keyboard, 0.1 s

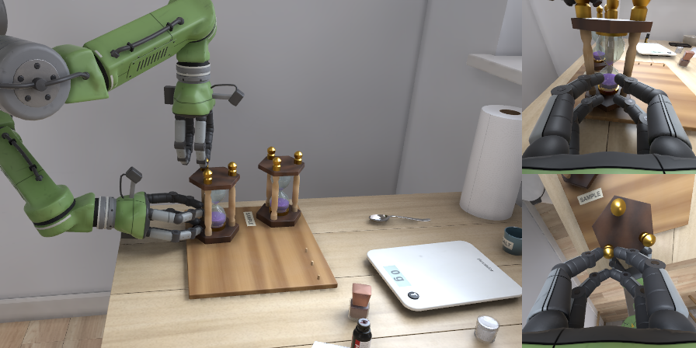R -112 349 847, 0 100 0, -9 0 -100, 11, tips 18 -14 146, 18 14 146, -18 7 146, -18 -4 146. L -109 458 811, 95 17 26, 27 -1 -96, 13, tips 18 15 146, 18 -15 146, -18 -15 146, -18 15 147. Base. Camera 506, 1 41 91, 100 -4 0

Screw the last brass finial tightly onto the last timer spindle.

R> d1 w3 e12 x11 L> ring 0 1 0
